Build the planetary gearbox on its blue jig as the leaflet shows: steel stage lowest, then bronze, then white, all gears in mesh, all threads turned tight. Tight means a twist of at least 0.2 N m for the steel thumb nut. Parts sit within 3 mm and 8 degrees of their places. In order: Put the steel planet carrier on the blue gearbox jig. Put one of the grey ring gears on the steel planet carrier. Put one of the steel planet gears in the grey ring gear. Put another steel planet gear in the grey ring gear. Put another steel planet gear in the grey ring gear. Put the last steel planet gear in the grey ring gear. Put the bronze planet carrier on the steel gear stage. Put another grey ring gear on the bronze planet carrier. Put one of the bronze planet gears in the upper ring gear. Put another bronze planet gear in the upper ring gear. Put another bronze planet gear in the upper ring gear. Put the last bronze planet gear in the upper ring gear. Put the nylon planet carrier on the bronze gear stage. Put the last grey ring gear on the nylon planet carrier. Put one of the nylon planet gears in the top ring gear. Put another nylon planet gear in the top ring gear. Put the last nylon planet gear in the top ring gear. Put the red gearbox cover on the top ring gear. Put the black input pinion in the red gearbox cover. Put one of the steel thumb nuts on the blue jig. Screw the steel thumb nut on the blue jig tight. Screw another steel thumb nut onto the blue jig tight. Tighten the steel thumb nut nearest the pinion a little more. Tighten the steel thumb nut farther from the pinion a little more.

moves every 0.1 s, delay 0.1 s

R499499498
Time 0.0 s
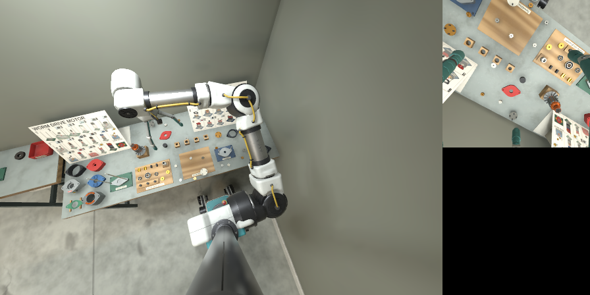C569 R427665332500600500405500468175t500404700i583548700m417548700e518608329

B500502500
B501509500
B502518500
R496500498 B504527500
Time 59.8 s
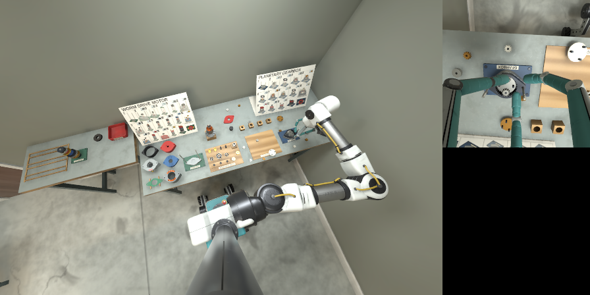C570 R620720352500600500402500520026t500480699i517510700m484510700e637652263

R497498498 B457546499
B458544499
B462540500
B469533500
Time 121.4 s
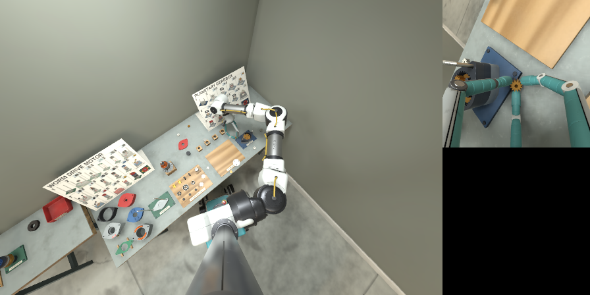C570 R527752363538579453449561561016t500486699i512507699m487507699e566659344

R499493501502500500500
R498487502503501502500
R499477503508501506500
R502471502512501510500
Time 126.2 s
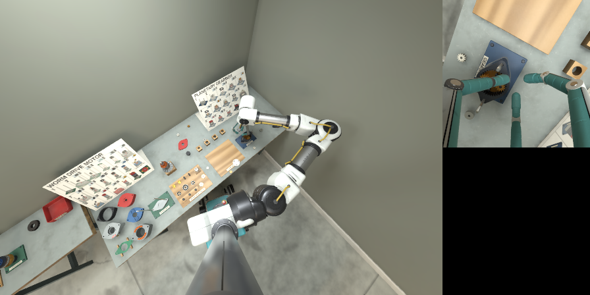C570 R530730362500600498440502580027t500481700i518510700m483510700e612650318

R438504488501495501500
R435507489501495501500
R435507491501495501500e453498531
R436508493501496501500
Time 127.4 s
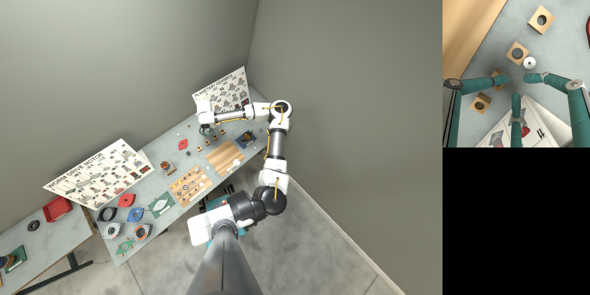C570 R475737363499600500429499571028t500480700i518510700m482510699e566649344

R443508531502495501500
R441509536502495501500t500499500
R439510540502495501500e431513500
R439510540502495501500e430512495
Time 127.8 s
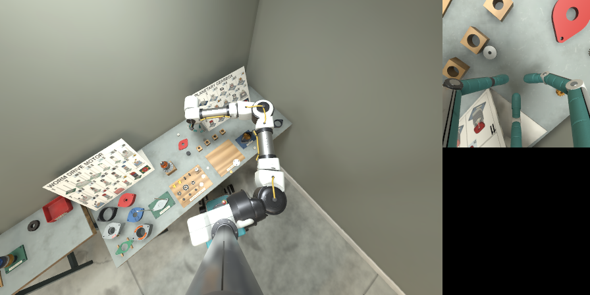C570 R457740374499600501425498567028t500479700i518510700m482510699e548652346

R445510537502495501500
R454510531502496501500
R468511521502497501500
R481511513
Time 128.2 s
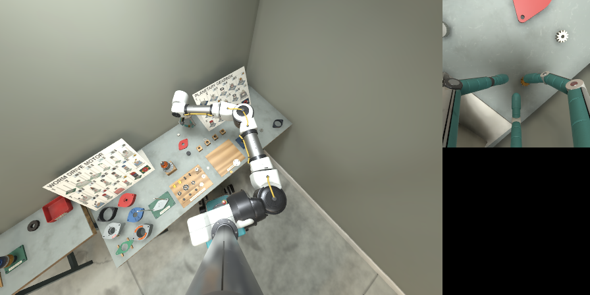C570 R442744385498600502422497563029t500479700i518510700m482510699e526656344

R491508505
hold
R499501500
hold
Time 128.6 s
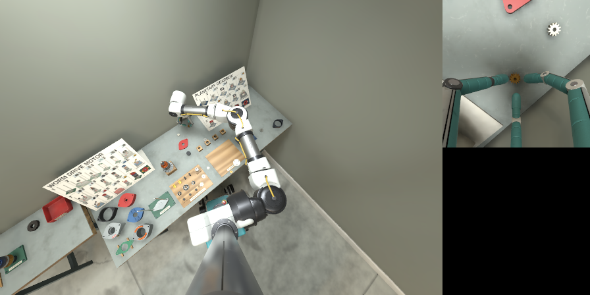C570 R437747388497600503421496562029t500479700i518510700m482510699e520659343

hold
hold
R500506498
R501512497
R501517497
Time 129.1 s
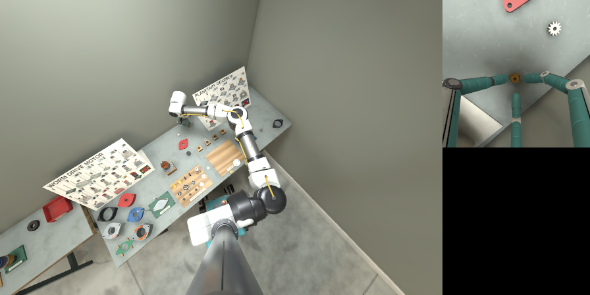C570 R437748388497600503421496562029t500479700i518510700m482510699e520659343

R501516497
R500511498
hold
hold
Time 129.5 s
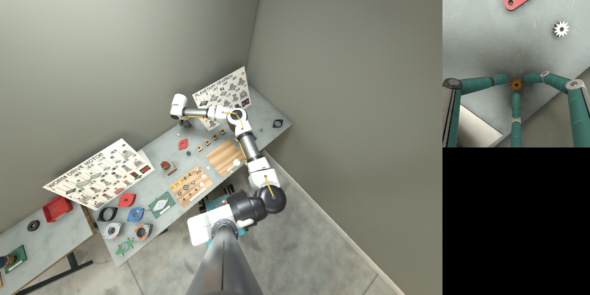C570 R438753388497600503422496562029t500479700i518510700m482510699e520662343

Rt500503500i497498500m502499500
Rt500505500i495497500m504498500
Rt500505500i495497500
Rt500505500i495497500m504498500
Rt500505500i495497500m504498500
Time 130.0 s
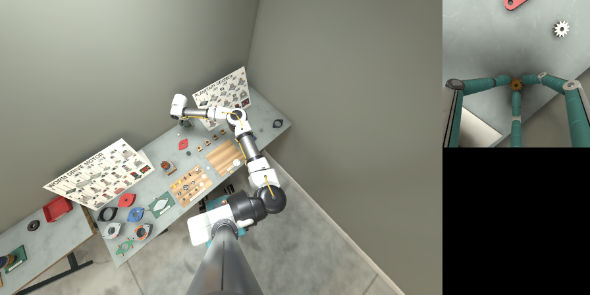C570 R438753388497600503421496562020t500483700i514508700m485509699e520662343

Rt500505500i499499500m504498500
Rt500502499i496498498m503498499
Rt500504498i492496497m505497498
hold
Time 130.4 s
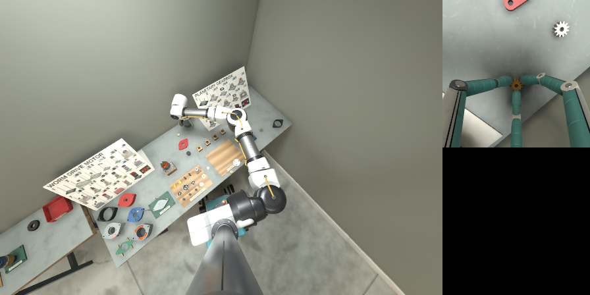C569 R438753388497600503421496562017t500486700i513507700m487508700e520662343

Ri493496498
Ri494496498
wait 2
R503494497
R507489494500499500500
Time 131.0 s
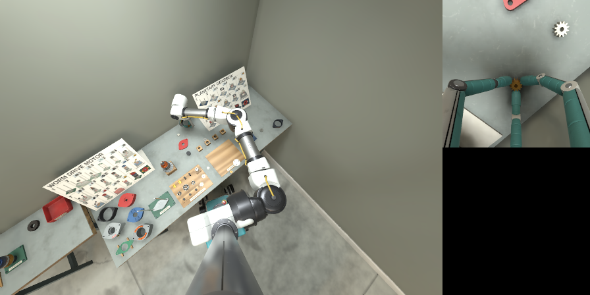C570 R438753388497600503421496562016t500486699i512507700m487507700e520662343

R518484487500498500500e526487507
R529482479500497500500
R542482470500495500500i494495498m506499498
R550484464500494500500
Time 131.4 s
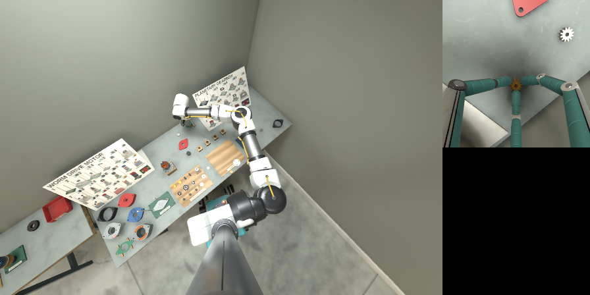C570 R442749385497600504421496561016t500486699i512507700m487507700e527659344

R556484461500494500500
R558485460499494500500e568485500
R559485460499494499500
R558486462499494499500i493496497m504497498
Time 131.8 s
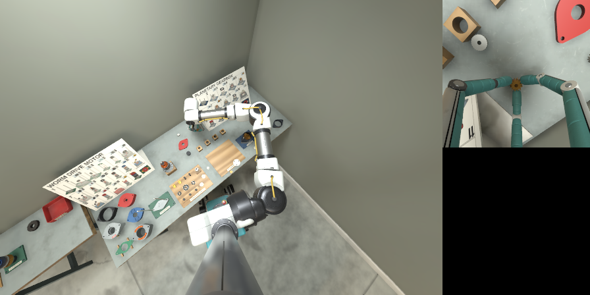C570 R458745374496600504417495555016t500486699i513506700m488508699e548654346

R556487466499494499500
R554488471499494499500
R553488476499494499500
R554488480499495500500
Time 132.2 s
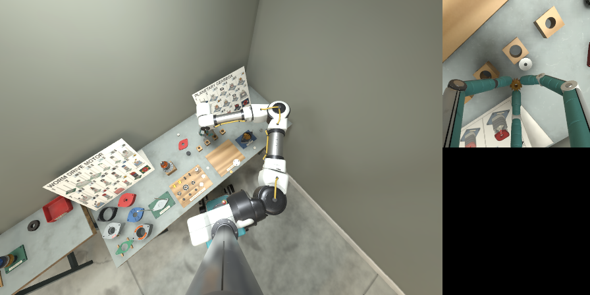C570 R476741363496600504413495550016t500486699i512506700m487507699e568651344

R554488484499495500500e556494479
R555488487500495500500
R556488491500495499500
R556488495500495499500
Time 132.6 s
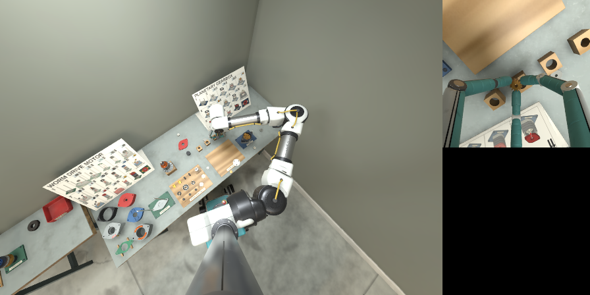C570 R491738358496600503411495545016t500486699i512507700m487507699e585649337

R560488499499494499500
R563487503499494499500
R566486506500494500500e554500458
R568486507500494500500
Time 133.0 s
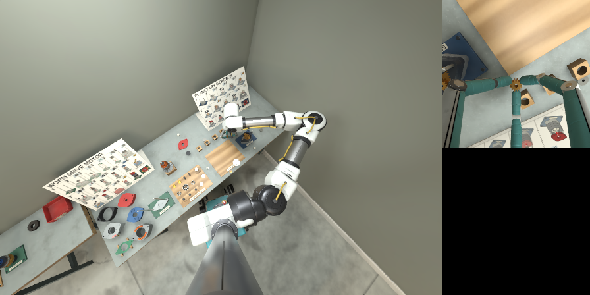C570 R512734357496600502408495539016t500486699i512507700m487507699e602649327

R566488508500494499500
R562491508500494499500
R555496508500495499500
R548501506500496499500
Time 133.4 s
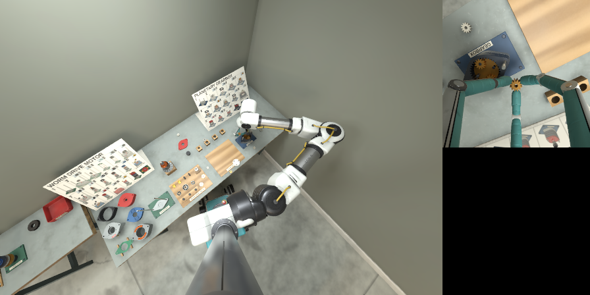C569 R533730360496600502406495533016t500486699i512507700m487507699e616650314

R537508505
R527513503
R515517502
R507516500
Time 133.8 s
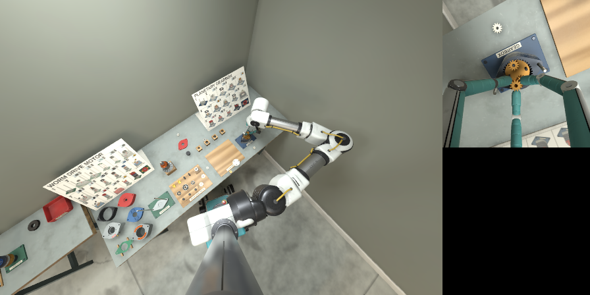C569 R546732362496600502405495529016t500486699i512507700m487507699e622653306

R502512499
hold
hold
hold
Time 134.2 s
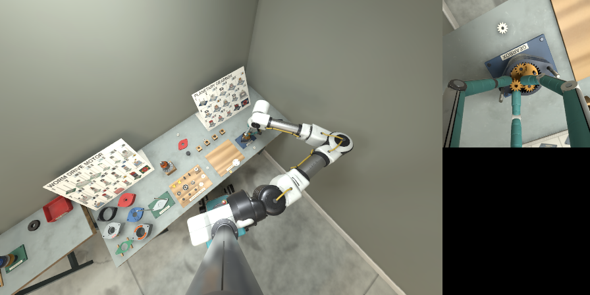C569 R548737362496600502404496529016t500486699i512507700m487507699e623654305

hold
R499500500499501500500
R499501500497502499500m504499499
R499502500
R499502500
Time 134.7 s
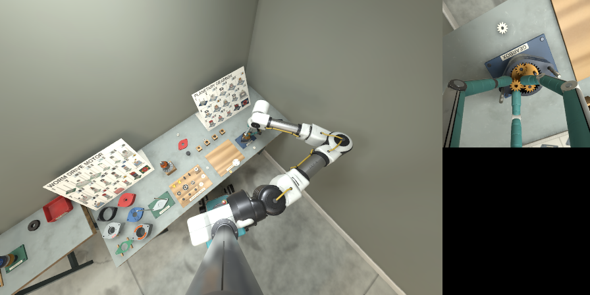C569 R548737363496600501405496530016t500486699i512507700m487507699e623654306

R499501499
Rt500503499i495497498m503499499
R499500499t500501500i498499500m501499500
Rt500499500i501500500m499500500
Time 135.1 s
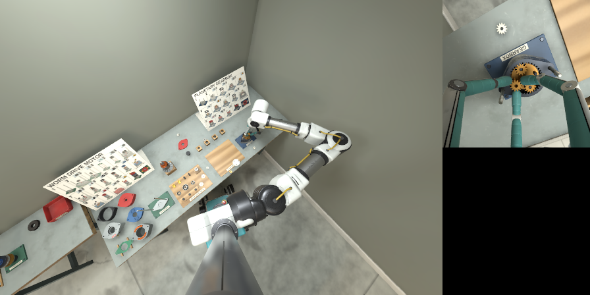C569 R548738363497600499405497531016t500486699i512507700m487508699e622654307

Rt500498500i501500500m499501500
Rt500497500i502501500m498501500
Rt500497500m497502500
Rt500496501i502501500
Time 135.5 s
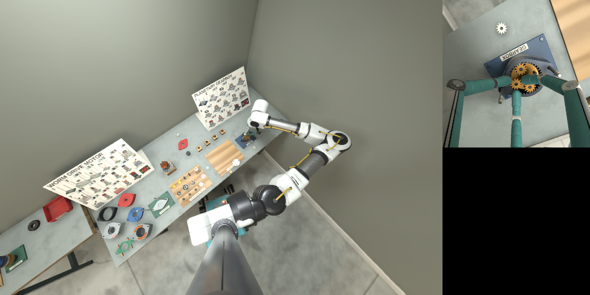C569 R548738363497600499405498531018t500485699i514508700m487508699e622654307

Rt500496501m496502501
Rt500496501
Rt500496501
Rt500496501m498501500
hold
Rm498501500
Rt500496501m499500500
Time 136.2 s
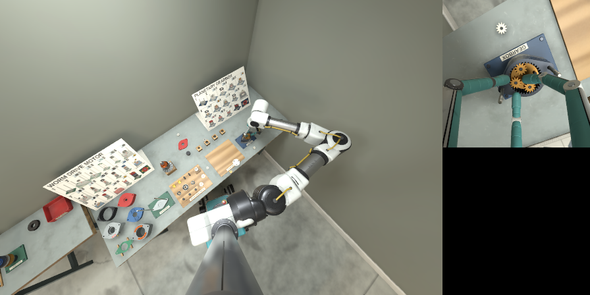C569 R548738363497600499405498531025t500482699i515509700m483510699e622654307

Rm501500500
R500495498
R500486498m502499500
R500472498
R499458499501500499500t500502499i502501499
R498453499501500498500e500487501
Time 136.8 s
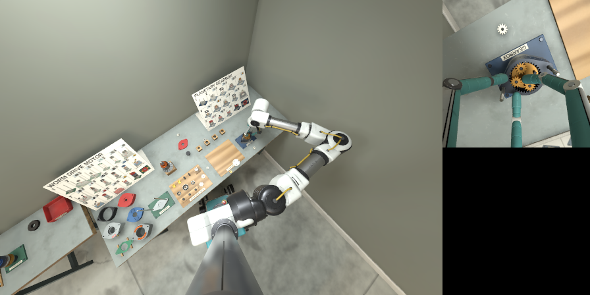C569 R548736362497600499405498531026t500478700i515509700m484510699e622653306

R498458498t500502500i501501500m499500501
R498469498500500498500m499500500
R499482499
R499491499
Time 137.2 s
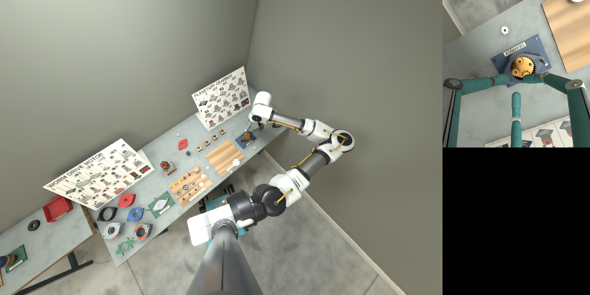C569 R548722363499600500405499531026t500480700i517510700m483510700e622650307

hold
hold
hold
B499499500
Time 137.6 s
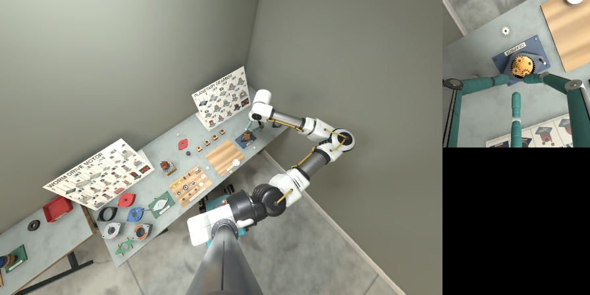C569 R548720363500600500405500531026t500480700i517510700m483510699e621649307

B493497500
B481494500
B468489499
B456485499
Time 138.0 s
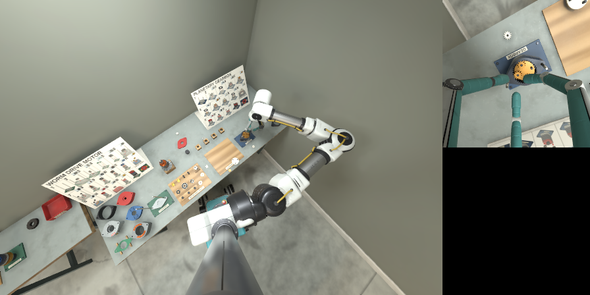C570 R549720362500600500405500531026t500480700i517510700m483510699e622649307

B447482499
B441481499
B440480499
B442481499
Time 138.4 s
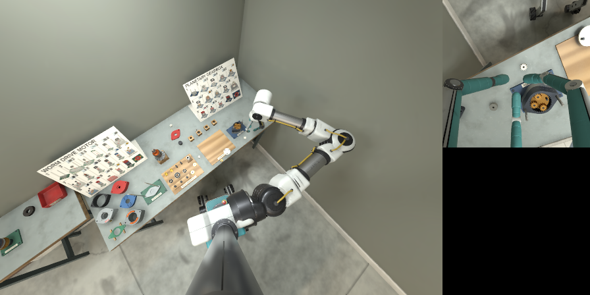C569 R549720363499600500405500531026t500480700i517510700m483510699e620649309

B447483499
B456486499
B468490499
B481494499
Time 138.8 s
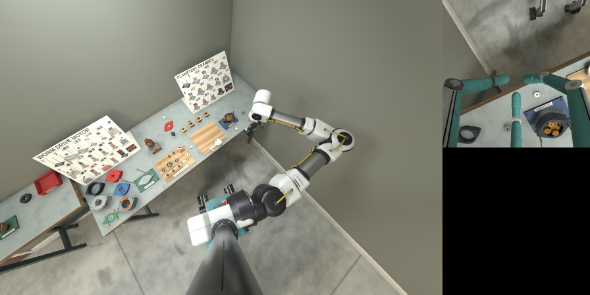C569 R547720363499600500405499531026t500480700i517510700m483510699e619649309

hold
hold
hold
hold
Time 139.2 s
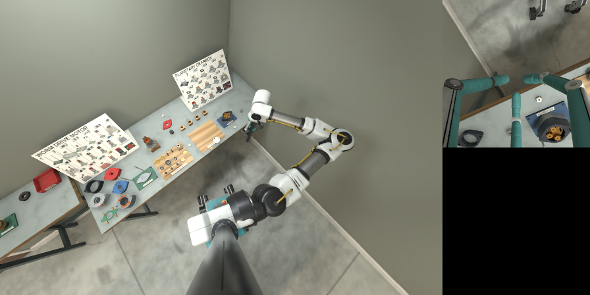C570 R547720362500600500405500531026t500480700i517510700m483510699e621649307

hold
hold
hold
hold
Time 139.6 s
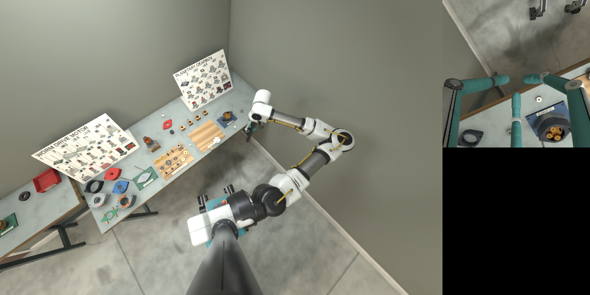C569 R548720363500600500405500531026t500480700i517510700m483510699e621649307

hold
R490502495500502500500
R479506492500505500500
R462512486500509500500
R448517482500513500500i501500500
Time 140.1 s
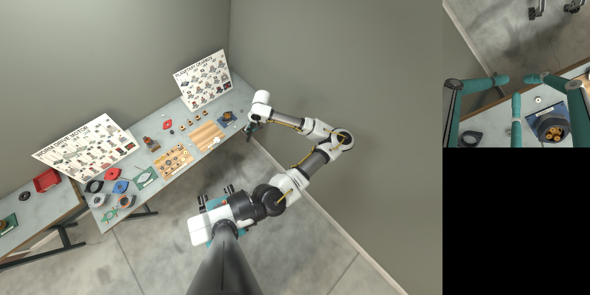C569 R546721362500600500406500533026t500480700i517510700m483510699e620649308

R438521479500515500500
R434523477500516500500e463496537
R432523476500516500500
R432523475501517500500t500499500i500501500m499501501
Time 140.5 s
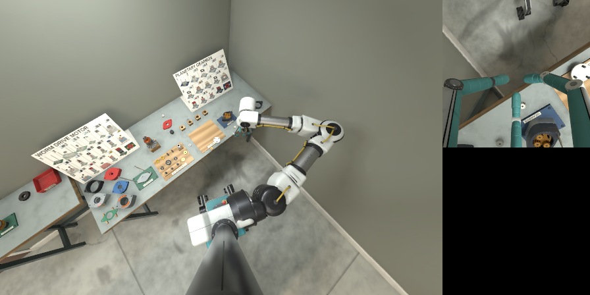C569 R529727356500600500412500547026t500480700i518510700m483510699e611648318

R432524475500517501500
R432524475500517501500m499500500
R431524476500517501500e443508534
R433523476500517501500e440509531
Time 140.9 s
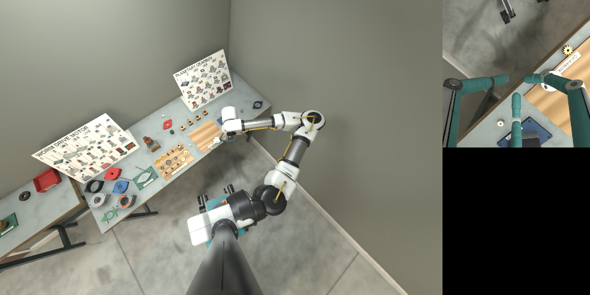C569 R510734350501600500420500560028t500479700i517510700m482511700e596649331

R439523478500515501500
R449521481500513500500
R464519486500509501500
R477516490
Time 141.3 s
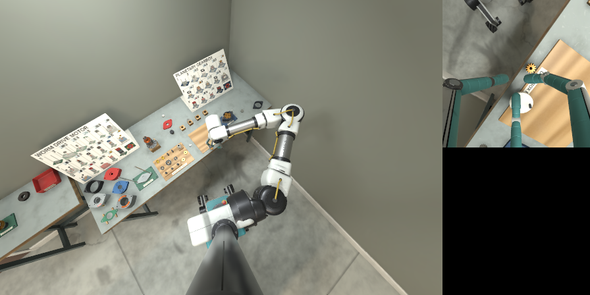C570 R488742342501600500433501574028t500479700i518511700m482510699e578651340

R489511495501503501500
hold
hold
R499499498500500500500
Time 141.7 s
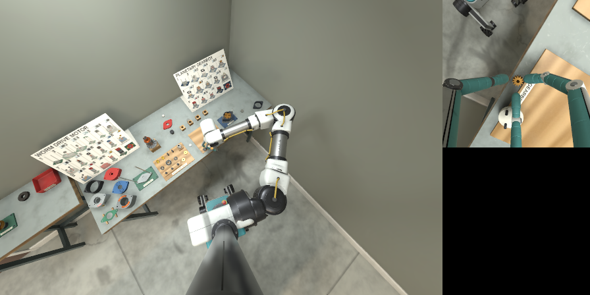C569 R483747340500600500437500578028t500479700i518511700m482510699e572654342

hold
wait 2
R500505499
R501512500
R501516499
